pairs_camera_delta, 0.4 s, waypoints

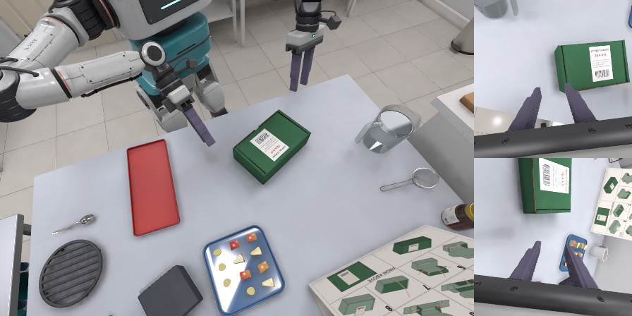R -89 -56 665, 49 76 42, 36 26 -90, 50. L 209 -251 750, 6 72 69, -71 51 -48, 50. Base. Camera 1496, -4 -47 -88

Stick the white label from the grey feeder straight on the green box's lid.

done
